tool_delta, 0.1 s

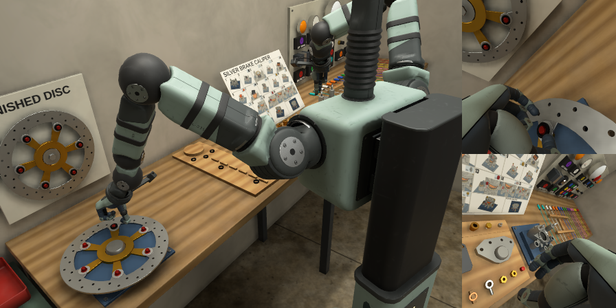R 282 439 1226, 0 100 0, 31 0 95, 23, tips 13 21 104, 20 58 105, 5 57 105, -9 34 55. L -363 610 754, 0 100 -1, 91 -1 -41, 19, tips 14 -18 90, 14 -62 92, 5 -36 62, -8 -34 55. Base. Camera 1511, -4 49 87, 100 8 0

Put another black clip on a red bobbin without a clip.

R500500500500500500499t499499500i500501500m500501500r500500500 L544514498500500509501t500500500i500500500m500500500r500500500 B500500500
